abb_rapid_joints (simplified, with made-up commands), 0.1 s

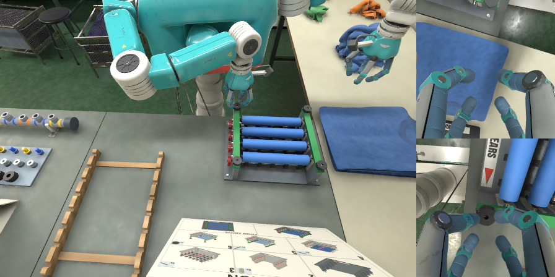R joints 88 6 -67 100 83 -99 151, 285 85 903, 0 0 -100, 74 -67 0, 32, tips 0 -19 122, 23 0 123, 0 27 124, -21 0 122. L joints 91 114 -79 128 -70 87 -92, 307 436 1001, 1 -1 -100, -59 -81 0, 37, tips 0 26 124, 26 0 123, 0 -25 123, -25 0 123. Torso joints 383. Base. Camera 787 -21 1417, -56 0 -83, 5 100 -3
T_ROB_R: MoveAbsJ [87.5,5.9,-66.6,100.4,82.7,-98.9,151.4], v10, fine, tool0;
T_ROB_R: g_MoveTo 32.3;
T_ROB_R: Set_thumb [0.0,-18.7,121.5];
T_ROB_R: Set_index [22.8,0.0,123.1];
T_ROB_R: Set_middle [0.0,26.9,124.0];
T_ROB_R: Set_ring [-21.0,0.0,122.5];
T_ROB_L: MoveAbsJ [90.7,113.7,-78.9,128.3,-69.8,86.8,-92.3], v10, fine, tool0;
T_ROB_L: g_MoveTo 37.4;
T_ROB_L: Set_thumb [0.0,25.8,123.6];
T_ROB_L: Set_index [25.8,0.0,123.5];
T_ROB_L: Set_middle [0.0,-25.0,122.8];
T_ROB_L: Set_ring [-25.1,0.0,122.9];
Set_torso [383.1];
Set_base [0.0,0.0,0.0];

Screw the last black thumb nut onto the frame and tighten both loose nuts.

T_ROB_R: MoveAbsJ [90.2,14.0,-65.9,108.6,88.6,-97.9,151.0], v400, fine, tool0;
T_ROB_R: g_MoveTo 37.4;
T_ROB_R: Set_thumb [0.0,-25.1,122.1];
T_ROB_R: Set_index [26.1,0.0,122.9];
T_ROB_R: Set_middle [0.0,25.8,123.0];
T_ROB_R: Set_ring [-25.2,0.0,122.8];
T_ROB_L: MoveAbsJ [90.8,113.6,-78.8,128.2,-69.7,87.0,-92.3], v10, fine, tool0;
T_ROB_L: g_MoveTo 37.6;
T_ROB_L: Set_index [26.0,0.0,123.5];
T_ROB_L: Set_middle [0.0,-25.2,122.8];
T_ROB_L: Set_ring [-24.7,0.0,122.8];
